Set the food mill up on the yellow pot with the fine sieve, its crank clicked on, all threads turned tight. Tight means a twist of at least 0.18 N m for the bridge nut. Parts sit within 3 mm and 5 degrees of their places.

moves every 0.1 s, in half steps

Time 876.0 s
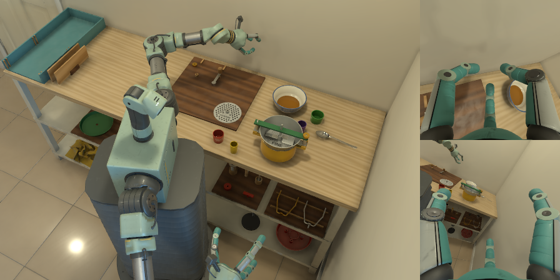C552 R518757360548510587587503452142t500418647i571541647m429541647e450807318 L546796634574553542565427477043t500530646i526485646m474485646e433776599

L356536589472448489500e413528475
L353544582470448490500e416530472
L352552573469448491500e422530470
L353564565463446493500e428526470
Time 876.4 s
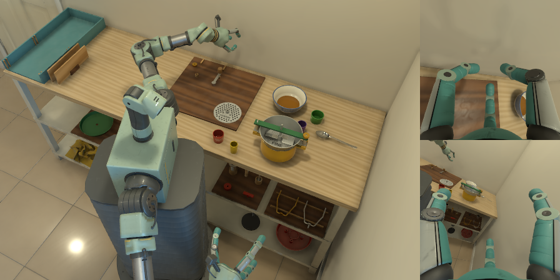C552 R518757360548510587587504452142t500418647i571541647m429541647e450807318 L523803648563556553563422508043t500530646i526485646m474485646e420781594

L356574555460444496500e440522472
L361588546452444503500e455510478
L368598540446444510500
L378602534436446518500
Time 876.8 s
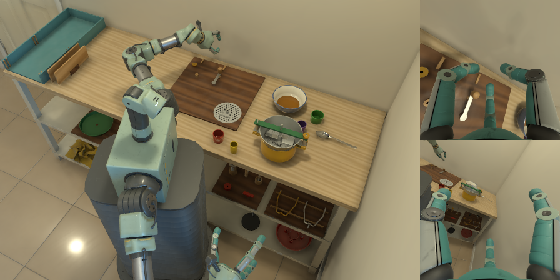C552 R518757360548510587587503452142t500418647i571541647m429541647e450807318 L500817656547569555555429544043t500530646i526485646m474485646e411783591

L389598528430446525500
L402584523426448530500
L417566517426452535500e588450539
L431548511428458536500e607454540
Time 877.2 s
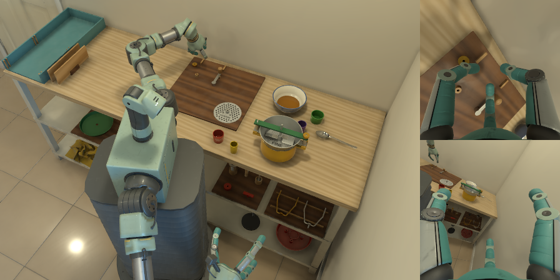C552 R518757360548510587587503452142t500418647i571541647m429541647e450807318 L483832660522592533545461580043t500530646i526485646m474485646e418777594

L445532508436464533500e619464538
L459522505451472527500
L469514503465480520500
L481508501479488512500
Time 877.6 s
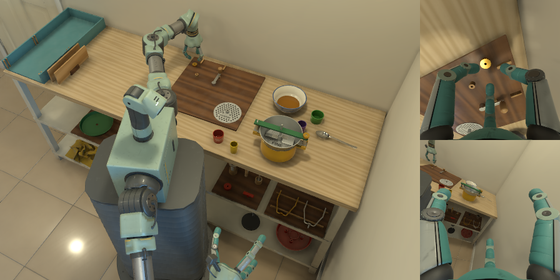C552 R519757360548510587587503452142t500418647i571541647m429541647e450807318 L476837660503600505534494594043t500530646i526485646m474485646e435772599

hold
hold
hold
hold
hold
